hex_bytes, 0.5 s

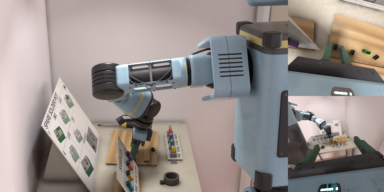R 549 604 1672, -99 10 3, 2 -7 100, 110. L -36 919 1566, -26 96 1, 3 0 100, 26. Base. Camera 955, 0 40 92, 100 -1 0

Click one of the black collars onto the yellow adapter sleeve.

8008008008008008000007E0800877800800800C3D800800800
